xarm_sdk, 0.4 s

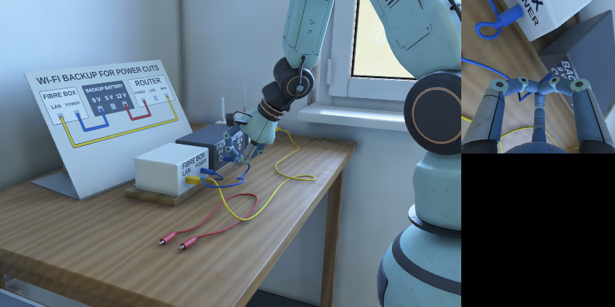R 416 -200 826, 55 -2 -83, 39 -88 28, 1, tips 0 -6 133, 6 5 129, -8 8 133. Base. Camera 3 685 1144, 41 -86 -29, -90 -43 0
arm.set_servo_cartesian([415.6, -200.2, 826.1, 161.7, -28.5, 33.2])
arm.set_gripper_position(6)
arm.move_thumb(0.0, -6.3, 133.0)
arm.move_index(6.2, 4.7, 129.1)
arm.move_middle(-8.0, 8.2, 133.3)
base.move(0.0, 0.0, 0.0)

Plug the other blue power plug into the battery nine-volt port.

arm.set_servo_cartesian([422.6, -200.3, 825.7, 161.6, -28.6, 33.1])
arm.set_gripper_position(14)
arm.move_thumb(0.0, 9.7, 120.5)
arm.move_index(-6.4, -3.8, 117.5)
arm.move_middle(10.9, -6.4, 114.3)
